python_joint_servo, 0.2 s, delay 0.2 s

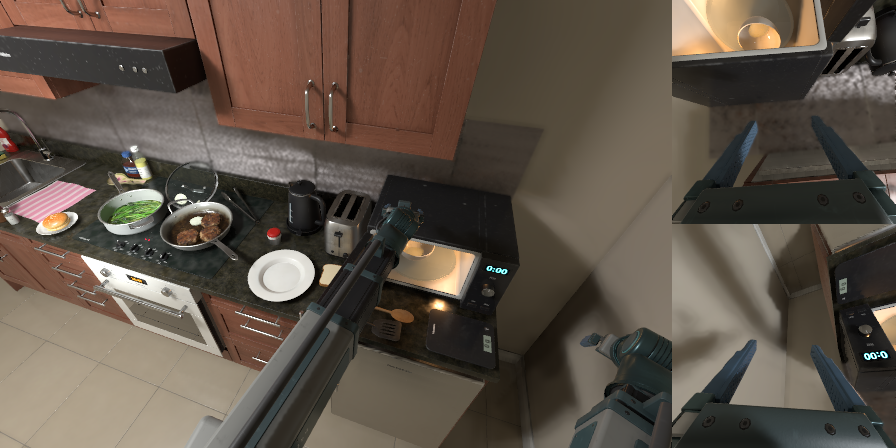R joints 28 7 7 0 -55 0, 537 -432 1256, 51 -27 -82, 48 88 0, 80. L joints -12 89 63 -25 -31 28, 802 68 1339, 88 4 -47, -4 100 0, 80. Torso joints 962. Camera 42 26 1921, 71 24 -66, 32 -95 0
right.servo_j([0.493, 0.007, 0.007, -0.003, -0.956, 0.004])
right.gripper.move(0.080)
left.servo_j([-0.202, 0.089, 0.063, -0.434, -0.544, 0.492])
left.gripper.move(0.080)
torso.move(0.962)

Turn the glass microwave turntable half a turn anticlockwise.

right.servo_j([0.493, 0.007, 0.007, -0.002, -0.957, 0.003])
left.servo_j([-0.202, 0.089, 0.063, -0.438, -0.541, 0.495])
torso.move(0.949)
